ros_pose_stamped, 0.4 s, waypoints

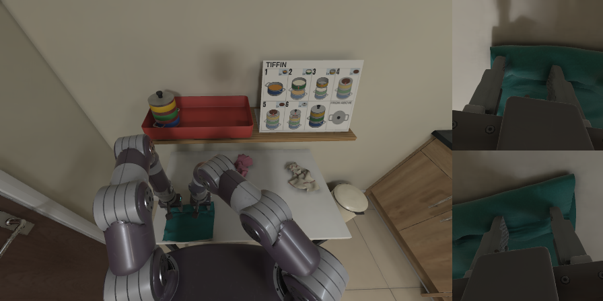R 387 123 34, 2 2 -100, 5 -100 -2, 52. L 378 263 36, 2 0 -100, 5 -100 0, 51. Base. Head 0 48. Camera 22 2 884, 67 0 -74, 0 -100 0
right_pose: {position: {x: 0.3870, y: 0.1231, z: 0.0338}, orientation: {x: -1.000, y: -0.026, z: -0.012, w: 0.009}}
right_gripper: {position: 0.0516}
left_pose: {position: {x: 0.3778, y: 0.2631, z: 0.0360}, orientation: {x: -1.000, y: -0.027, z: -0.010, w: 0.001}}
left_gripper: {position: 0.0514}
base: {forward: 0.0000, left: 0.0000, turn_left: 0.000}
head: {pan: -0.001, tilt: 0.838}

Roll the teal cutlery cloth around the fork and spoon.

right_pose: {position: {x: 0.3544, y: 0.1215, z: 0.0296}, orientation: {x: -0.999, y: -0.026, z: -0.020, w: 0.019}}
left_pose: {position: {x: 0.3438, y: 0.2604, z: 0.0311}, orientation: {x: -0.999, y: -0.027, z: -0.018, w: 0.005}}
